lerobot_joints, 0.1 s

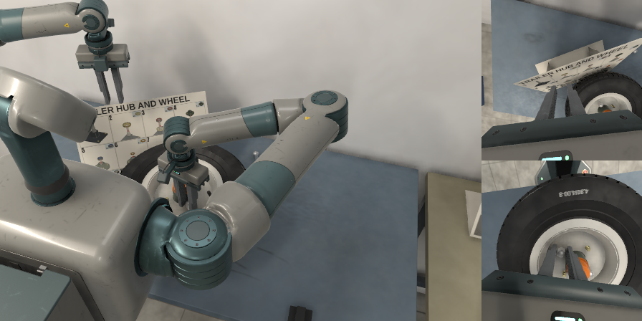R joints 92 24 -101 138 -97 82 129, 375 -69 158, 0 0 -100, 27 96 0, 25. L joints 105 44 -92 110 -77 94 -94, 560 220 322, 0 0 -100, 34 -94 0, 27. Torso joints 750. Base. Camera -279 -412 1086, 67 20 -72, 29 -96 1
{"right_j1.pos": 91.8, "right_j2.pos": 24.5, "right_j3.pos": -101.5, "right_j4.pos": 137.6, "right_j5.pos": -96.9, "right_j6.pos": 81.5, "right_j7.pos": 128.8, "right_grip.pos": 20, "left_j1.pos": 105.0, "left_j2.pos": 43.8, "left_j3.pos": -91.8, "left_j4.pos": 109.8, "left_j5.pos": -77.2, "left_j6.pos": 94.5, "left_j7.pos": -93.7, "left_grip.pos": 21, "t1.pos": 750.0, "forward.pos": 0.0, "left.pos": 0.0, "turn_left.pos": 0.0}

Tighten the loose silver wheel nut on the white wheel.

{"right_j1.pos": 93.1, "right_j2.pos": 24.8, "right_j3.pos": -102.2, "right_j4.pos": 137.8, "right_j5.pos": -96.2, "right_j6.pos": 80.7, "right_j7.pos": 105.7, "right_grip.pos": 20, "left_j1.pos": 105.3, "left_j2.pos": 43.8, "left_j3.pos": -91.7, "left_j4.pos": 109.7, "left_j5.pos": -77.0, "left_j6.pos": 94.7, "left_j7.pos": -93.7, "left_grip.pos": 21, "t1.pos": 747.2, "forward.pos": -0.2, "left.pos": 0.0, "turn_left.pos": 0.0}
